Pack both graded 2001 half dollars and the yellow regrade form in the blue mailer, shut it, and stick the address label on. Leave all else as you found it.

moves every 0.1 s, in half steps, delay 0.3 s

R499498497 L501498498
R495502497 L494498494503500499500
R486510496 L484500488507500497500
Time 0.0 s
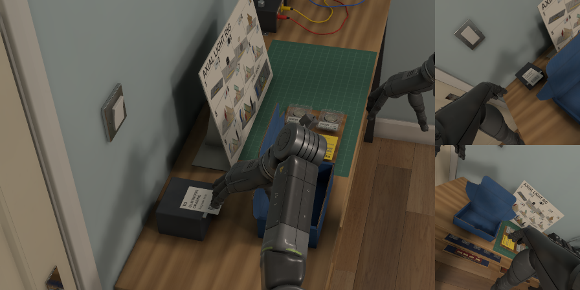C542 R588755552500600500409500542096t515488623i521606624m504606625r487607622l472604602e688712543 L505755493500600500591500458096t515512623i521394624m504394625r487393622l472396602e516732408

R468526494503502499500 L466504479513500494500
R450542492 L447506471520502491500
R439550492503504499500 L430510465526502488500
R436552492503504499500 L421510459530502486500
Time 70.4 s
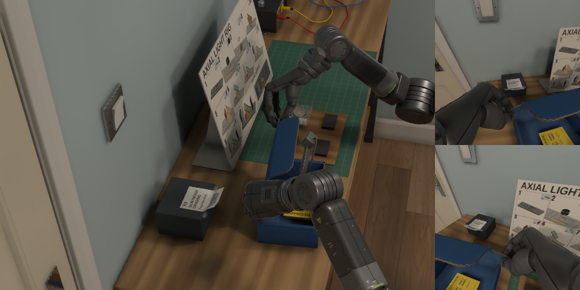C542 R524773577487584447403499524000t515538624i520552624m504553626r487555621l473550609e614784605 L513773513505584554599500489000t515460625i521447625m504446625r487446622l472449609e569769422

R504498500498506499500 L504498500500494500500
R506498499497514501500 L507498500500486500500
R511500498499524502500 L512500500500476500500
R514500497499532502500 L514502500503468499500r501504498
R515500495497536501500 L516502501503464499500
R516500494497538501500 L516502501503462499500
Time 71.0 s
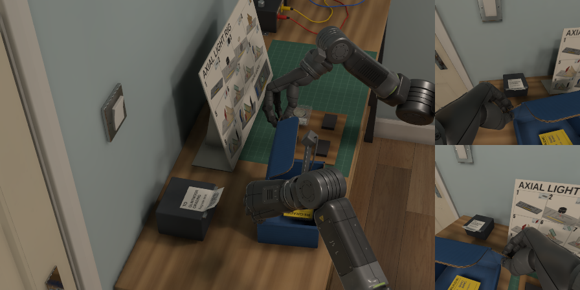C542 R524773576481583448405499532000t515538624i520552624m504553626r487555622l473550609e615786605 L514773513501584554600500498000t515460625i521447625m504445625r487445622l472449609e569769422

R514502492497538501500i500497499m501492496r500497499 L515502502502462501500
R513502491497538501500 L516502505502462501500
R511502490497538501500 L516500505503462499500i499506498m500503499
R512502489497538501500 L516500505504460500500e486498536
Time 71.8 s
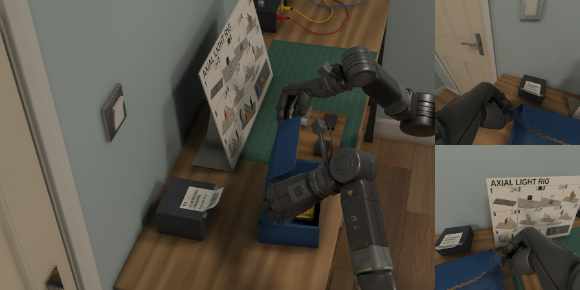C542 R528774575455581462435499576000t514538624i520551624m504554626r487556622l473550609e615793600 L518774514470581551587501549000t515460625i521447625m504445625r487445622l472449609e566771432

R510502485497532505500 L514502511505468503500
R508502484496526507500 L511502512507474504500
R508502484496518507500 L512502515506482506500
R507502485496512510500 L512502515505490508500i499508496m500504498
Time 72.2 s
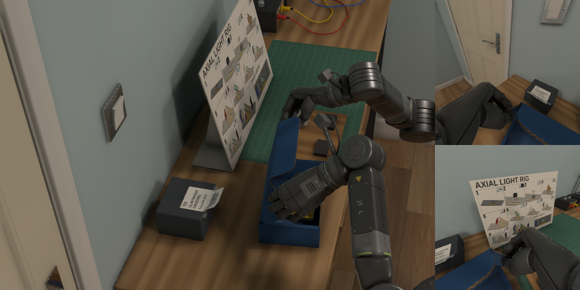C542 R529774573443577472456500590000t515539624i521552625m504554626r487555621l473550609e614794595 L520774515456578545572500569000t515460624i521447626m504445625r487445622l472449609e564772441

R508502484498510511500i500495498m500491496r500499500 L511504516506496509500
R511502483497506512500 L510504518506502509500
R515504484498504511500 L513506517505506510500
R519508486500504512500 L515508514505506510500t501490496i500509497
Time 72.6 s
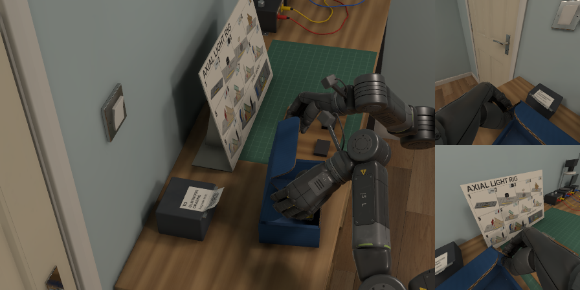C542 R531775571435573477466499594000t515540624i521554626m504553626r488553620l473550609e614797592 L521774517447573544565501576000t515459624i521445626m504446625r488447621l472449609e564774445

R525512487502504508500t500510496i500494498m501495497 L521514511504508509500i500510497m500502499r500499501
R532516487503502507500 L523518508500508507500
R534520488503502507500 L527522506498510506500e505512484
R532524487503502507500 L526526504498510506500e507512481
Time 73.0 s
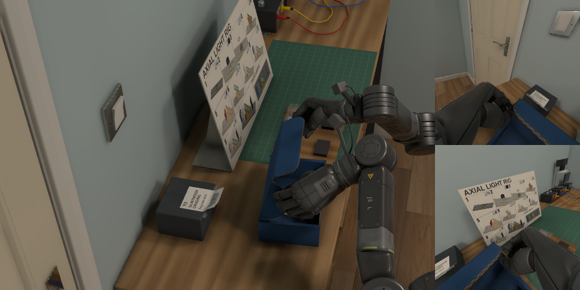C542 R534776569429567480471497596000t517540624i521556626m504551625r487553621l473550609e617801591 L523776519443567547566503575000t516458624i521443626m504446625r488449620l472449609e565777444

R529526488504500505500 L523528505498512506500t499491497i499512496r500501500e508514479
R528528489503498502500t498510496i499493497 L521530504500512504500
R527530491503498502500 L519532503500514504500
R524528492505498503500e530518512 L515532502497512505500
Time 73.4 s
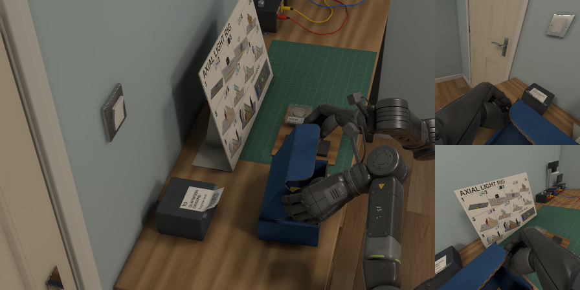C542 R540780567425564484474494596000t517540624i522557626m504552625r487553621l473550609e623806592 L528780519442564550569507572000t517458624i521442627m504446625r488448621l472449609e567779441

R519524493t498510497i499491497e525512513 L512526503498512503500t498489496
R513516494502496501500 L510518504
R508510495 L507512504498506499500
hold
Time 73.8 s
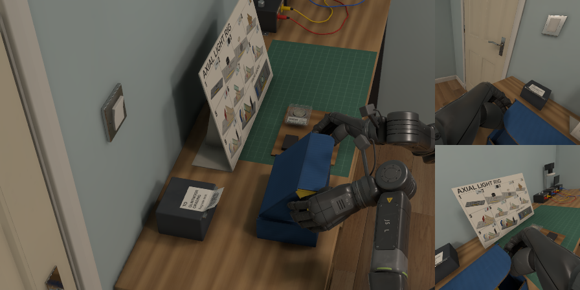C542 R545785567423562486474490596000t516539624i521557626m504552625r487553621l473550609e628810594 L531785518442562554573510567000t517460624i521442627m504447624r488449621l472449609e569782436

L502504504
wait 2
Lt499495498i499507498
Lt500499500i500501500
Lt500501500i500499500m500499500r500499500l500499500
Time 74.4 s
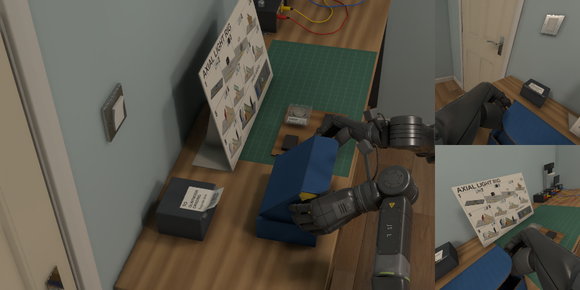C542 R546786566422561485474490596000t516539624i520557626m504552625r487553621l473550609e630810594 L532786518443561554574510566001t517460625i521441627m504447624r488449621l472449609e569783435

L502502504498504499500t500502500i500499500m500498500r500498500l500498500
Lt500502500i500499499m500497500r500497500l500497500
Rt497510496i500491497m500495498 L501500503t500503500i500498499m500497500r500496500l500496500
Lt499508500i500493499m500491501r500491500l500490500
Lt498515500i500489498m500486501r500486500l500485500
Lt498522499i500485498m500486501r500482500l499483501
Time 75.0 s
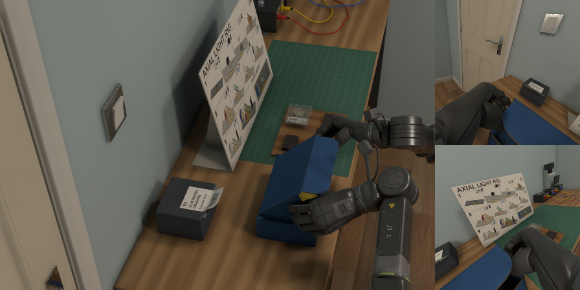C542 R546786566422561485474490596000t516539624i521557626m504552625r487553621l473550609e630810594 L532786519444562555575510565007t517463625i521437627m504444624r488446621l472446609e569783435

Lt498525498i500487499m500485501r500488501l500484501
Lt499521497i500493500m500489500r500488500l500486500
Lt500514498m500493500l501492499
Ll501496499
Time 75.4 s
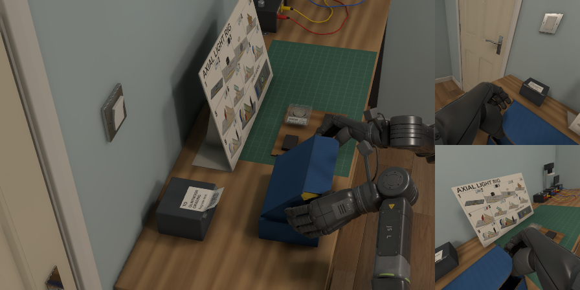C542 R546786566422561485474490596000t516539624i521557626m504551625r487553621l473550609e630810594 L532786518444562555576510565043t515483624i521422625m504428625r488428621l471427610e569783435

Lt501501500
Lt501497500
Lt501495500
Lt501495500
Lt501495501
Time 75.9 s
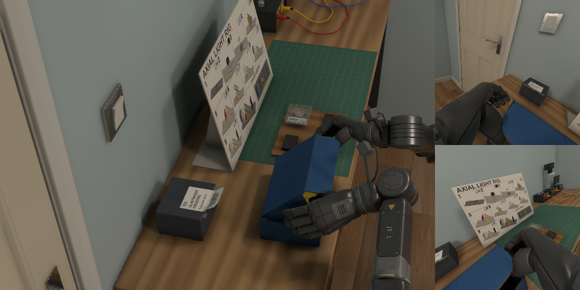C542 R546786567422561485474490596000t516539624i521557626m504551625r487553621l473550609e630810594 L532786518444562556576510565059t514495622i521420625m504421625r488420621l473418609e570783434

hold
Lt501498501
Lt501498501
hold
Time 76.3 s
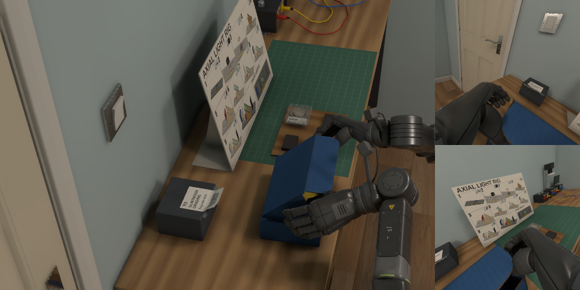C542 R546786567422561485474490596000t516539624i521557626m504551625r487553621l473550609e630810594 L532786518444562556576510564052t515488623i521420625m504421625r488420621l473418609e570783434

L506498502t501499501
L515496495
L526494488
Rt496510496i499490496m500496498 L541492481497500501500
L544488479493506503500e500492486
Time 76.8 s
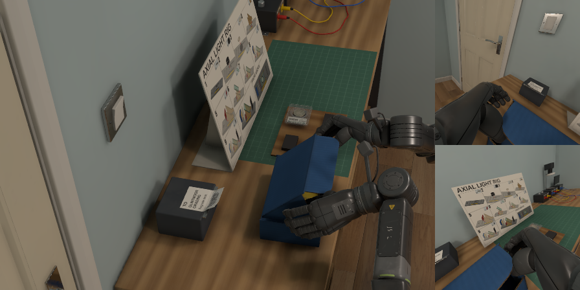C542 R546786566422561485474490596000t516539624i521556626m504551625r487553621l473550609e630810594 L533786518444562556576510565049t515485624i521420625m504421625r488420621l473418609e570783434

L539480484488514504500t499501500e496480481
L529470492483520508500e493470477
L522462500480526509500
L518460502479528510500
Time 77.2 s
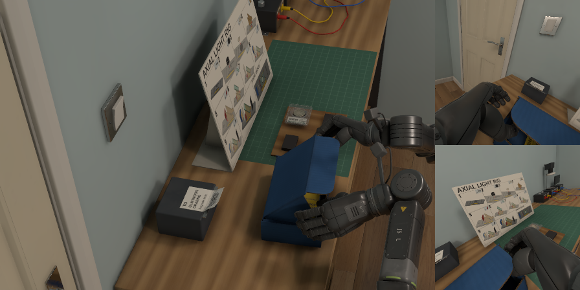C542 R546786566422561485474490596000t515539624i521555625m504551625r487553621l473550609e629810594 L540785515445563555577513562049t516485625i521420625m504421625r488420621l473418609e570782431

L517460504478530512500
L516462505476530511500
L514464511476530511500
L509466520478530512500
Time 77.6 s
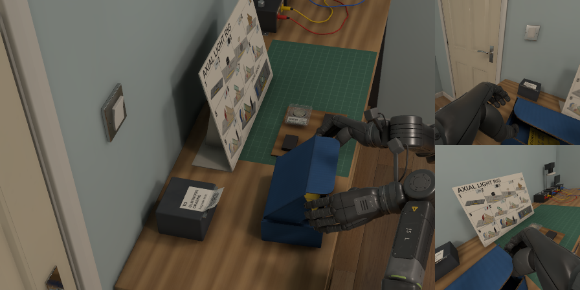C542 R546786566422561485474490596000t515538624i520555625m504550625r487553621l473550609e630810594 L544778515451567556586526545050t515486625i521420625m504421625r488420621l473418609e569775427

L506470528478530512500e493462493
L501472532477530509500
L502472534477530509500
L502472534479530510500
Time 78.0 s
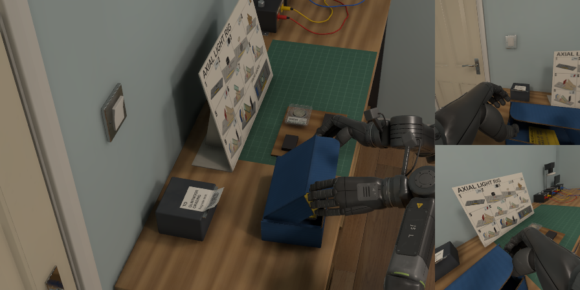C542 R546786566422561485474490596000t515538624i520555625m504550625r487553621l473550609e630810594 L547771518456572554590539521050t515486625i521420625m504421625r488420621l473418609e567767424

L505474534478530512500
L502478534478530512500
L500482538478530512500
L499488539479530510500
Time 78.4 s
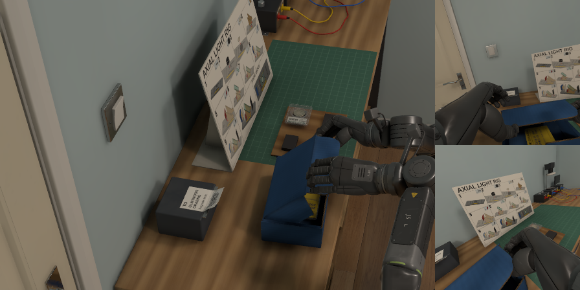C542 R546786566422561485474490596000t515538624i520555625m504550625r487553621l473550609e630810594 L547766524462577551588546495050t515486625i521420625m504421625r488420621l473418609e566761425

L499492539479530510500e494472513
L498496541478530512500
L496498540478528512500
L498498541479528510500
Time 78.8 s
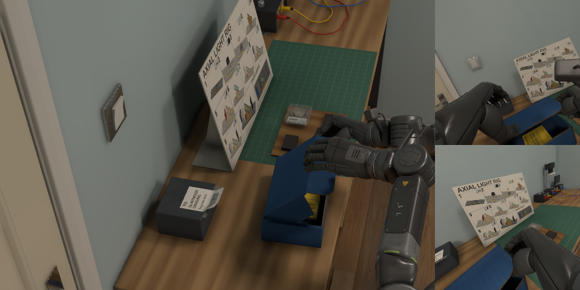C542 R546786566422561485474490596000t515538624i520555625m504550625r487553621l473550609e630810594 L547764532466582546581550469050t515486625i521420625m504421625r488420621l473418609e564756428

L499496539479528510500
Rt496511496i500491497m501498499 L499496535482526510500
L500498526486520508500
L500498514492510505500
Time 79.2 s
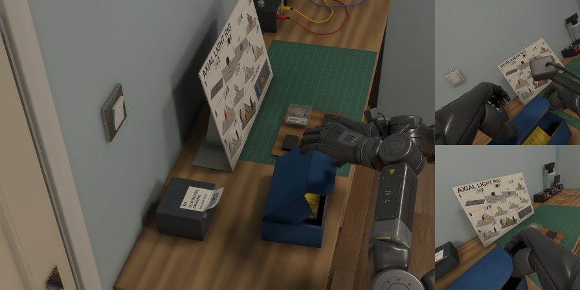C542 R546786566422561485474490596000t515538624i520555625m504550625r487553621l473550609e630810594 L546764540468586539568550446050t515486625i521420625m504421625r488420621l473418609e563751432

L501498506496504502500
Ri500492497
hold
hold
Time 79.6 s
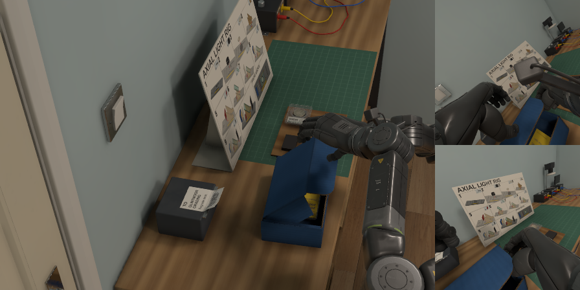C542 R546786566422561485474490596000t515538624i521555626m504551625r487553621l473550609e630810594 L546764545468588535559547434050t515486625i521420625m504421625r488420621l473418609e562749435

Rt498506499i499496499m500499500 L506506499500498500500
Rt499500500i499500500m499500500 L508516498500494500500
Rt500499500i500501500m500501500r500501500l500501500 L511522498500492500500
R501502498t500498500i500501500m500502500r500502500l500502500 L511518498500492500500
R510500499t500498500i500502500m500503500r500503500l500503500 L508510498
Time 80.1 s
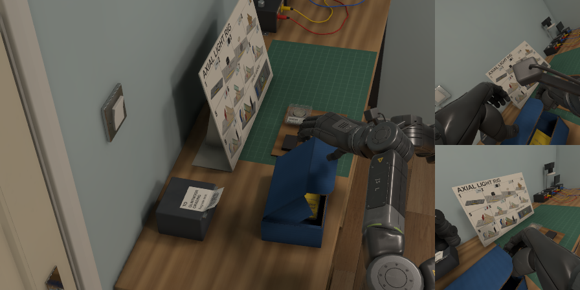C542 R546786566422561485474490596001t515538625i521556626m504551625r487553621l473550609e630810594 L546765545468588534559547434050t515486625i521420625m504421625r488420621l473418609e562750435

R522498500t500497500i500503500m500503500r500504500l500504500
R536496499t500491499i500508499m500511500r500509500l499512500 Lt501501500
R545494500t500491499m500512500r500510501l500513500
R542494501t500493500
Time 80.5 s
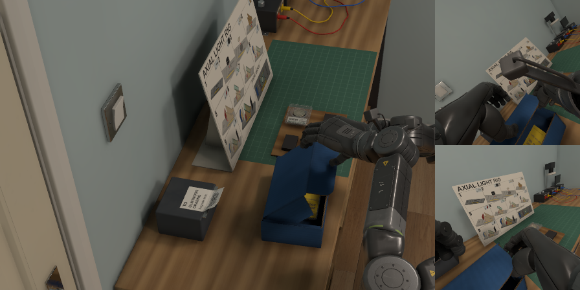C542 R547786566423562484473490596006t515536625i521558626m504554625r487556621l473552609e631811594 L547768544467588533562547437049t514485624i521420625m504421625r488420621l473418609e562751436

R531496500t500498500l500508500
R516498501r500502500
Rt500501500r500501500l500503500
Lt500501500
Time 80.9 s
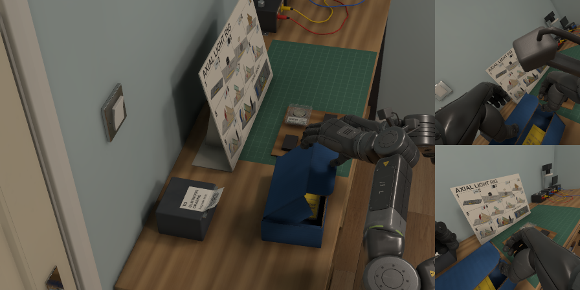C542 R555786566423562484473490596024t515527624i521566625m504565625r487566622l473565609e634812595 L548768544467588533562547437050t515485624i521420625m504421625r488420621l473418609e562751436

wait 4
R502496497
hold
hold
hold
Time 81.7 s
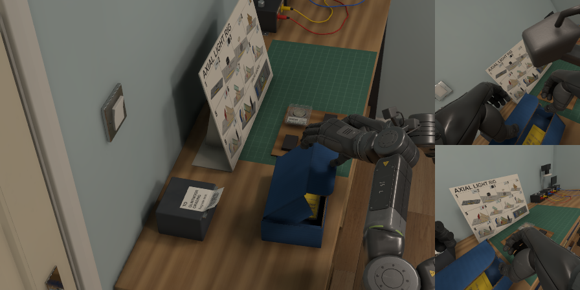C542 R556786566423562484473490596024t515527624i521566625m504566625r487567622l472569609e634813595 L547768544467588533562547437050t515486624i521420625m504421625r488420621l473418609e562751436

R503494514500494500500t500505500i500496500m500495500r500495500l500495500e508494521
R501490529499486497500e519490538 Le501496498
R490486541496476495500i500496500m500495500r500495500l500495500e527484550
R475486543494468494500t500504500i500496500m500495500r500495500l500495500e528478553
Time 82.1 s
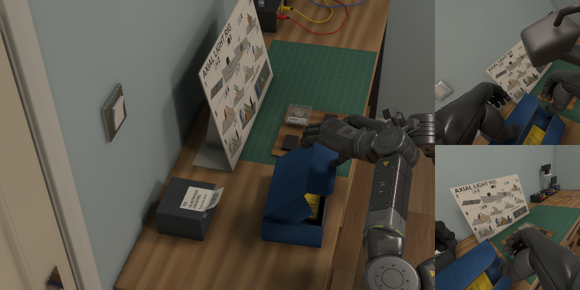C542 R556786566423562484472490596024t515527624i521566625m504566625r487567622l472569609e634812596 L547768544467588533562547437050t515486624i521420625m504421625r488420621l473418609e562751436

R454488539493464493500i500496500m500495500r500495500l500495500e518474550
R440488531493462493500t500504500i500496500r500496500l500496500
R432488525493460493500t500504500i500496500
R431490523493460493500t500503499i500499499 L501500498
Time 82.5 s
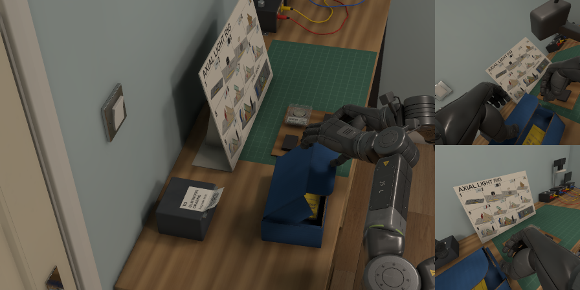C542 R553784573430564469456494589012t515533624i521560625m504559625r487560622l472562609e639808606 L548768544467588533562547437050t515486624i521420625m504421625r488420621l473418609e562751436

R430494513493462493500t500501500i500499500
R430498503493462493500t500502500i500499500m500499500
R430504491493462493500t500506498i499497499m500498499
R433508483493462493500t499500500i500499500m500499500
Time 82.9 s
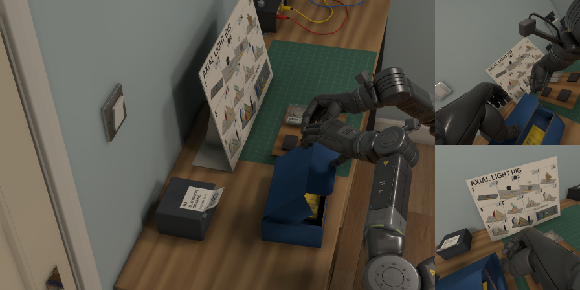C542 R539782578445565448433502574004t515537624i521557625m504556625r487557622l472559609e636802611 L547768544467588533562547437050t515486624i521420625m504421625r488420621l473418609e562751436

R438512470493462493500m500501500
R444516462494460494500
R450522452494460494500t500499501
R455526448493462493500
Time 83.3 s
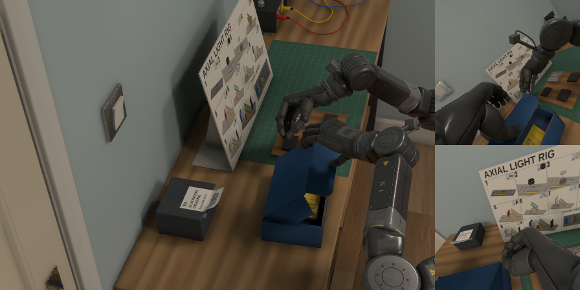C542 R526783576464564432416509553000t515540623i521555625m504555625r487557622l472559609e626795609 L547768544467588533562547437050t515486624i521420625m504421625r488420621l473418609e562751436

R459528445493462493500
R460526448494462494500
R462526448494462494500
R466528445494464494500
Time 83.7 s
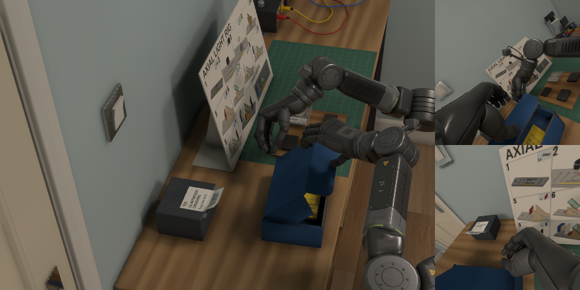C542 R517788566488561422405516527004t515538624i521556625m504556625r487557622l472559609e615790602 L547768544467588533562547437050t515486624i521420625m504421625r488420621l473418609e562751436

R477530447494466494500
R492530452494470494500
R508526462496478495500 L501502498499494497500t499500500
R516522472499488497500 L498508499498486496500
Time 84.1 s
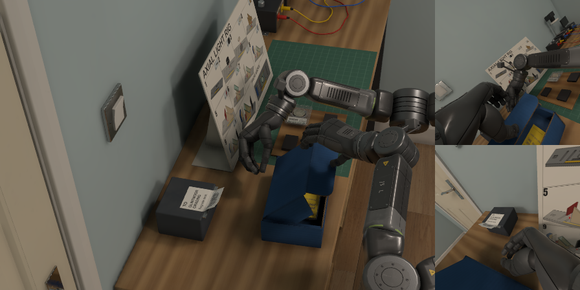C542 R510794555512557419402521500003t515538625i521556625m504556625r487557622l472559609e603779590 L547768544467588533562547437050t515486624i521420625m504421625r488420621l473418609e562751436

R516516486 L493518500494476494500
R513510494500498500500 L490524501494470491500
L483528501491466487500
R503500499500500500500 L481528500489466484500
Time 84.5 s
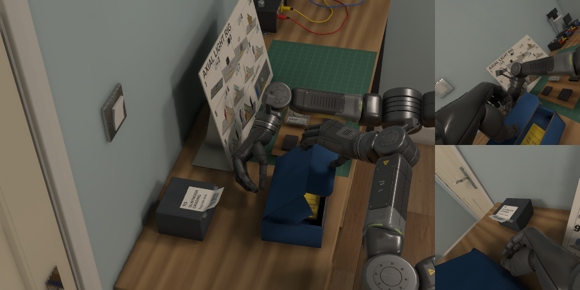C542 R511799548525555420404524486003t515538625i521556625m504556625r487557622l472559609e600778585 L547770544467589530567545441050t515485624i521420625m504421625r488420621l473418609e561751439

R503498499 L478524500487468480500e496490547
L478520500488470478500e498488541
L477518499489474476500t500501500
L478518498490474475500
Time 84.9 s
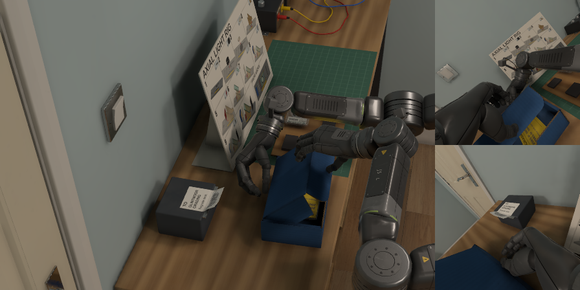C542 R512800548525555420404524486003t515538625i521556625m504556625r487557622l472559609e601779586 L543775543471594516583534455049t515485624i521420625m504421625r488420621l473418609e560751449

L479518499492478479500
L484520499495482482500
L488522497496488491500t500497500
Rt500499500 L492522497499492497500
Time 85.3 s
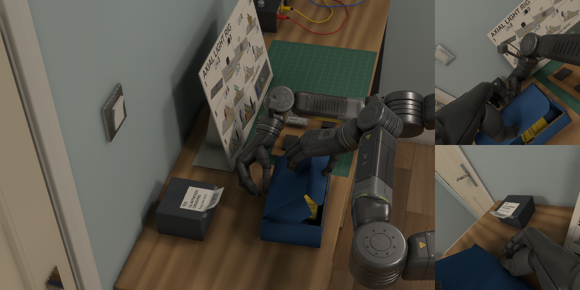C542 R512800548525555420404524486003t515538624i521556625m504556625r487557622l472559609e601779586 L539779543486599504594515470052t515488624i521420625m504421625r488420621l473418609e560749456

Rt500498500 L499524497t500494500
Rt500497500 L504524498502498504500t500496500r500501500l500501500
L506526499501500506500t500492500i500503500m500503500r500505500l500506500
Rt500496501 L506528499501500506500t501490500i500504500
